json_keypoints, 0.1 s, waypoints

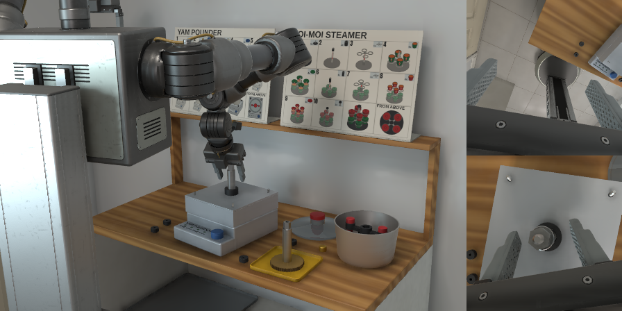R 517 -150 184, 50 2 -86, 4 -100 0, 61. L 559 296 590, 0 0 -100, 0 -100 0, 110. Camera -965 -808 703, 88 39 -27, 39 -92 -3
{"right": {"points": [456.6, -153.2, 287.3, 515.4, -110.0, 183.8, 518.9, -190.6, 183.6]}, "left": {"points": [559.6, 296.3, 709.9, 559.5, 231.4, 589.8, 559.4, 361.4, 589.9]}}

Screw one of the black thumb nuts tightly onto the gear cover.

{"right": {"points": [457.9, -152.8, 335.4, 515.6, -109.7, 231.3, 519.2, -190.2, 231.2]}, "left": {"points": [558.9, 296.3, 709.9, 558.8, 231.3, 589.9, 559.0, 361.3, 589.9]}}
